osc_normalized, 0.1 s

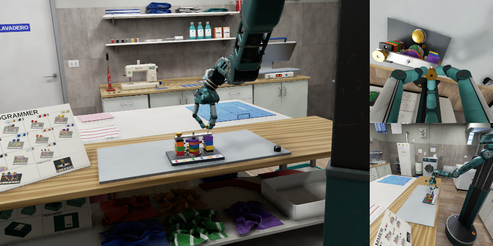R 445 -377 146, 1 0 -100, -88 -48 -1, 19, tips 0 -18 152, 16 9 151, -15 9 151. Base. Camera -143 789 473, 50 -83 -23, -86 -50 -5

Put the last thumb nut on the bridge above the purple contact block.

[0.000, 0.000, -0.026, 0.000, 0.000, 0.000, 0.94, 0.000, 0.000, 0.000, 0.000, 0.000, 0.000, 0.000, 0.000, 0.000, 0.000, 0.000, 0.000]
